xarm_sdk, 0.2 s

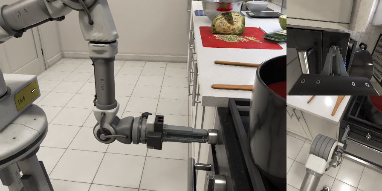R 630 -20 833, 100 0 0, 0 0 100, 9. Camera 571 -550 1209, -15 88 -45, 99 16 -1
arm.set_servo_cartesian([630.3, -20.4, 833.0, 90.1, -0.2, 89.9])
arm.set_gripper_position(95)

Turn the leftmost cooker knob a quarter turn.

arm.set_servo_cartesian([629.9, -19.5, 834.1, 89.9, 0.2, 89.9])
arm.set_gripper_position(424)
